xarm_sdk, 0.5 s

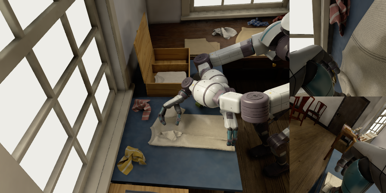R 604 198 49, 10 28 -95, 37 88 30, 43, tips 22 26 153, 30 90 155, 6 90 155. L 874 -24 63, 30 72 -62, -92 38 0, 55, tips 21 -21 153, 30 -96 155, 6 -96 154. Base. Camera 1153 883 1156, -12 -73 -67, -96 26 -11
right.set_servo_cartesian([603.6, 198.1, 48.9, 162.7, -0.6, 157.5])
right.set_gripper_position(311)
right.move_thumb(21.5, 26.2, 153.3)
right.move_index(29.7, 89.8, 154.8)
right.move_middle(5.6, 90.4, 154.9)
left.set_servo_cartesian([874.3, -23.6, 63.5, 179.9, 51.5, -112.5])
left.set_gripper_position(391)
left.move_thumb(21.2, -20.8, 153.2)
left.move_index(29.9, -96.0, 154.8)
left.move_middle(5.7, -95.8, 154.2)
base.move(0.0, 0.0, 0.0)

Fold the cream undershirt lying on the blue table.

right.set_servo_cartesian([591.0, 168.0, 78.9, 169.3, -0.6, 157.4])
right.set_gripper_position(316)
right.move_thumb(21.7, 25.7, 153.3)
right.move_index(29.7, 90.2, 154.8)
right.move_middle(5.7, 90.8, 154.9)
left.set_servo_cartesian([854.3, -68.7, 89.2, 180.5, 38.3, -112.8])
left.set_gripper_position(400)
left.move_thumb(21.4, -20.4, 153.2)
left.move_index(29.8, -96.3, 154.8)
left.move_middle(5.8, -96.2, 154.2)
